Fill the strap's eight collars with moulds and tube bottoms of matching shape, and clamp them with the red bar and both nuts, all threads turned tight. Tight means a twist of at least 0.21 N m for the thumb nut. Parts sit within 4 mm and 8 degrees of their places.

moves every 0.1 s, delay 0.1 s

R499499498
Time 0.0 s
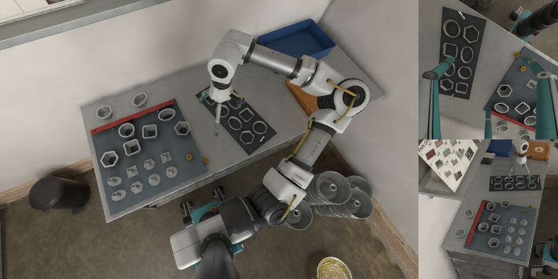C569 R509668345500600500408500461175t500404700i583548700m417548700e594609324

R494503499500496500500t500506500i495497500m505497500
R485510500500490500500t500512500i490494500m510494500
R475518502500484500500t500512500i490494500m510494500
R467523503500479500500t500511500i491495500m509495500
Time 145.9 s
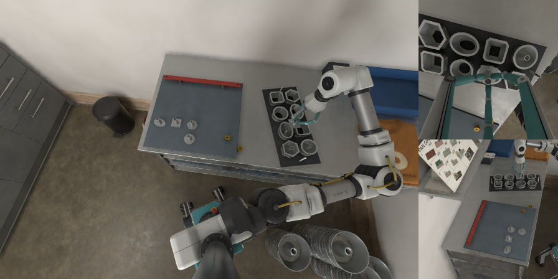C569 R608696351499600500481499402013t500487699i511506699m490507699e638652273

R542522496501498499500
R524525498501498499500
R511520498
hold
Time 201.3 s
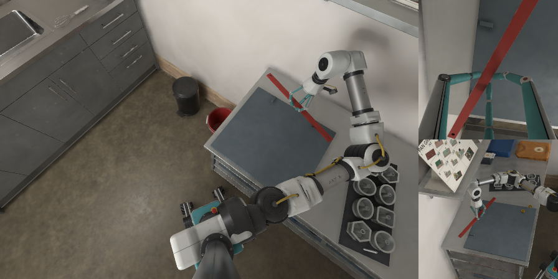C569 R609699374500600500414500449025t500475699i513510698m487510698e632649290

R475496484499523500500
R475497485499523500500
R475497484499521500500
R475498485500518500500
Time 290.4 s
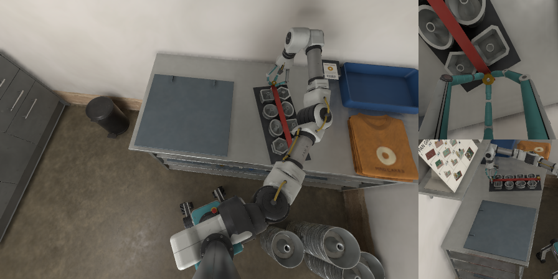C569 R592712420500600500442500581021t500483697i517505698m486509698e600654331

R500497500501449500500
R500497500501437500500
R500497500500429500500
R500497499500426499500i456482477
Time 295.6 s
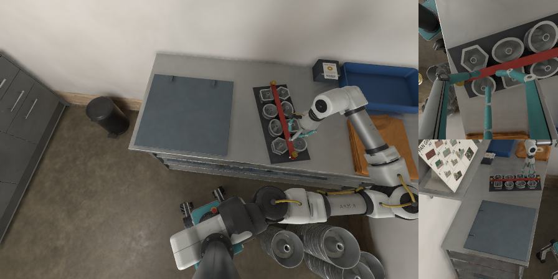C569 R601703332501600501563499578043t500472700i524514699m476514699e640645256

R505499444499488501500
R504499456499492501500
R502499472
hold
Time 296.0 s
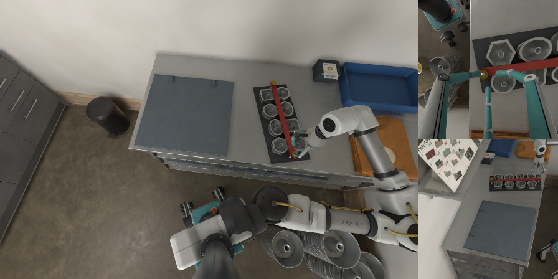C569 R603703316500600501552499585043t500472700i524514699m476514699e639646237

hold
R499499498
hold
hold
R499508499
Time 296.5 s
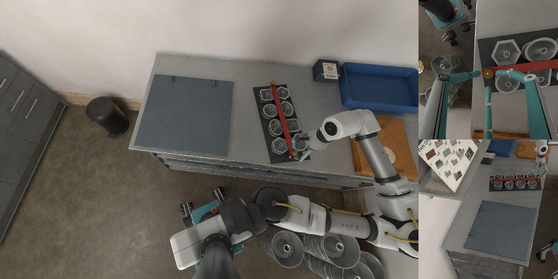C569 R604703313500600500552500586043t500472700i524514699m476514699e638646233

R498517499
R498524499
R498523499
R499516499e500506497
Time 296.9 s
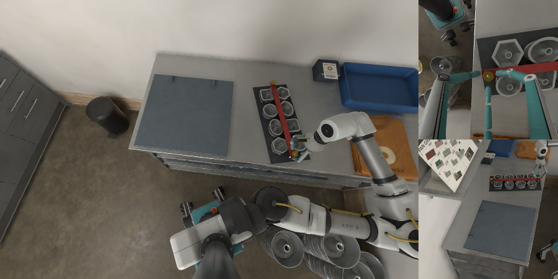C569 R603708313500600500552500586043t500472700i524514699m476514699e638646232

hold
R499503499
hold
hold
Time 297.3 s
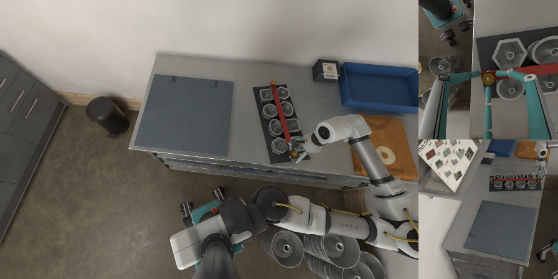C569 R603711313500600500552500586043t500472700i524514699m476514699e638647232

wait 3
Rt500506500i495498500m505497500
R499499500t500511500i491495500m510494500
Rt500512500i490494500m510494500
Rt500502500i499499500m501499500
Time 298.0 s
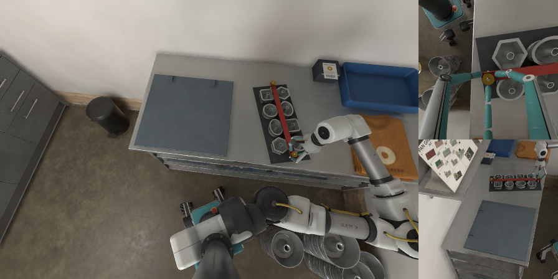C569 R603711313500600500552500586032t500478700i520512699m481511700e638648232

Rt500509496i489494495m511494495
Rt500523490i473484487m527484487
Rt500535485i459477478m541477478
R499498500500502499500t500534485
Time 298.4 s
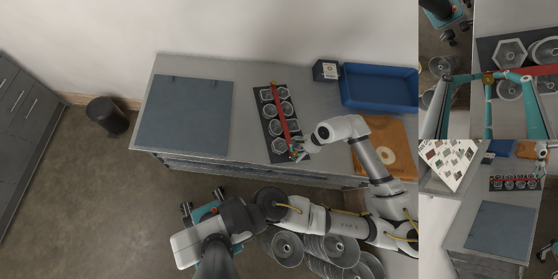C569 R603712313500600500552500586023t500482698i516509698m485508698e638648232

R499498500500511499500
R499498500500524499500t500532486
R499498501501541500500i460476479e499496499
R499498500501556500500
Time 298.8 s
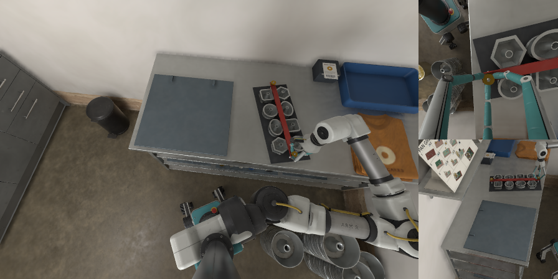C569 R603712313500600500563500578022t500483698i515510698m485507698e638647232

R500498500501566500500e499495499
R500498500500570500500
R500498501500572500500e500494500
R500498500500573500500t500531487i461475478m540480478
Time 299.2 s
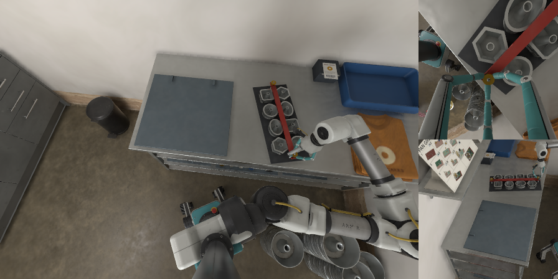C569 R603712313500600500597500522022t500483698i515510698m485507698e638645232

R500498500501573500500e498494500
R500498500501573500500
R500498500501573500500e499493498
R500498500500573500500m541481478
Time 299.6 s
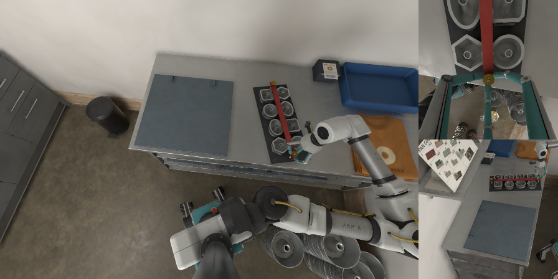C569 R603712313500600500586500448022t500483698i515510698m485507698e638642231

R500498500500573500500e499492499
R501498500500573500500
R501498499500573500500e498492498
R501498499500572500500
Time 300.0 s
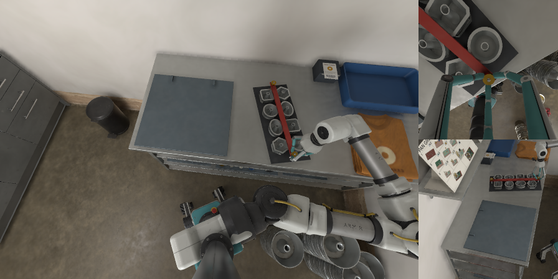C569 R603712313500600500526500403022t500483698i516509698m486508698e638639231

R501498499500566500500e499492499
R501498499500557499500
R500498498500547499500
R500498498500537500500m539477478
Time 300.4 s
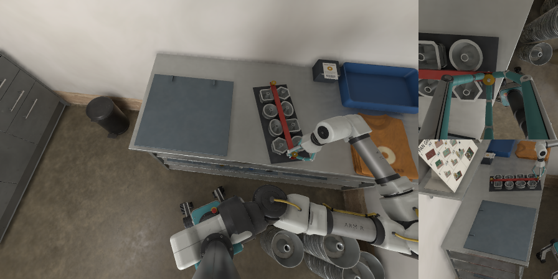C569 R603712314500600500459500409021t500484697i517507698m487511698e637637231

R500498498500524500500t500529488i458481478m537473478e499499498
Ri456484478m535471478
Ri455486478m533469478
Ri455488478m533468478
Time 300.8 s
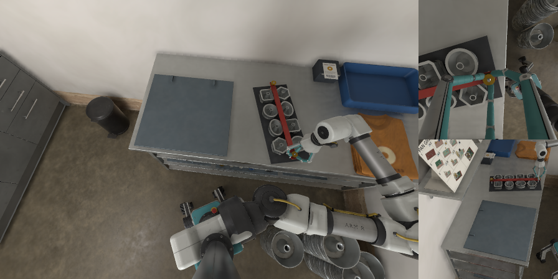C569 R603712313500600500437500422021t500484697i518503698m490514698e637635231

Ri454489478m533467478
Ri454489478m532466478
R499497498500503500500
R499497499500516500500i454490478m533466478
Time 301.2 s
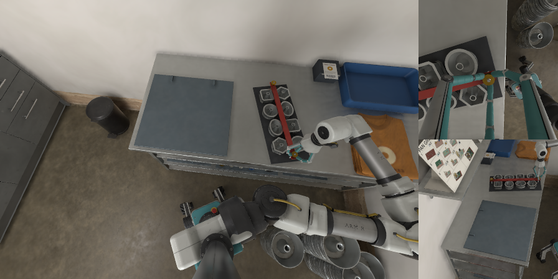C569 R603712313500600500436500423021t500484697i517504698m488513698e637635231

R499498499500528500500
R499498499501527499500
R499498499501518499500i454490478m534466477
hold
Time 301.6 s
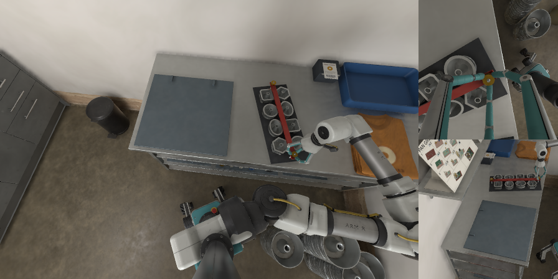C569 R603712313500600500420500440021t500484697i516506698m487512698e636634230

R499498499500503500500i454491478m533465477
hold
R498498500
R498498501500503500500e502504501
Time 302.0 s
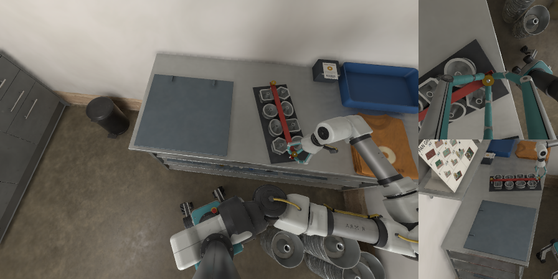C569 R603712313500600500418500443021t500484697i513509698m483509698e636633230

R498498501500515500500t500528489i458488479m538469477e501502502
R497498501500527500500
R497498501500527500500
hold
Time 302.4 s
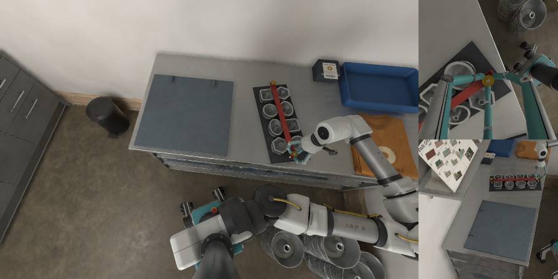C569 R603712313500600500410500456021t500484697i513509698m483509698e636633230

hold
hold
hold
hold
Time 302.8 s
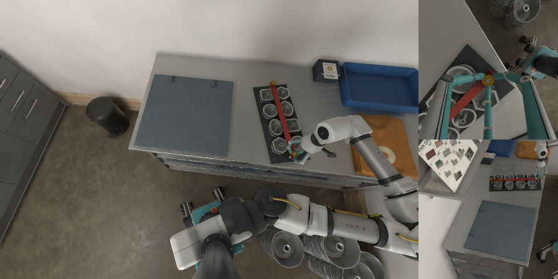C569 R603712313500600500406500466021t500484697i513509698m483509698e636632230

R498498501501516500500
R498498501501528500500e499497501
R498498501500529500500
hold
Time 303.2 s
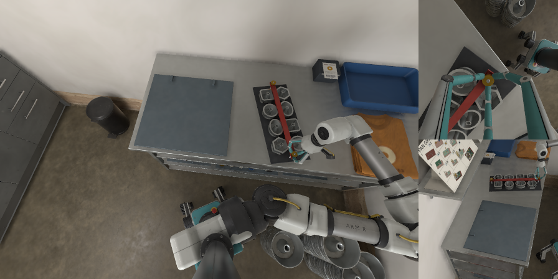C568 R603712313500600500402500481021t500484697i513508698m483510698e636632230

hold
Rm539469476
hold
hold
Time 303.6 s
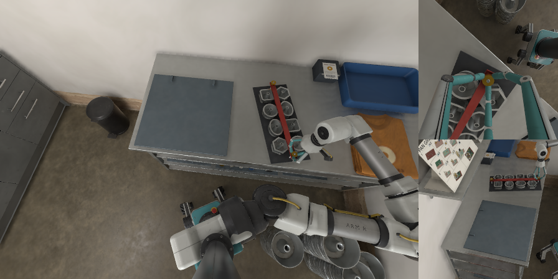C569 R603712313500600500400500493021t500484697i514508698m484510698e636631230

R498498501501516500500
R498498501501528500500e499497501
R498498501500529500500t500527490i457490480m538467476
hold
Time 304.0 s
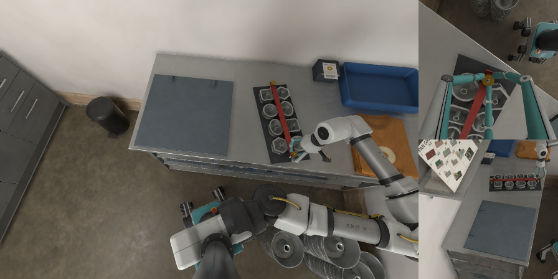C569 R603712313500600500400500508021t500484697i514508698m484511698e635630230

R499498502500509500500
Ri456493480m538465475
R499498501m539464474
hold
